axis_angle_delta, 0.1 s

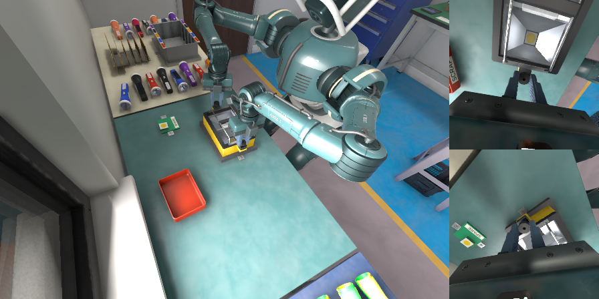R 374 -110 98, 0 0 -100, -92 40 0, 23. L 377 117 97, 1 0 -100, -100 1 -1, 21. Base. Camera 677 506 690, -30 -52 -80, -90 44 5

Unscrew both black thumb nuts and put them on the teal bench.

right position: -0.1 0.1 0.0; rotation: 0.05 0.08 -1.00 0.3; gripper: 3.3
left position: 0.0 0.0 0.1; rotation: 0.89 0.45 0.00 0.6; gripper: 3.6
base: 0.0 0.0 0.0
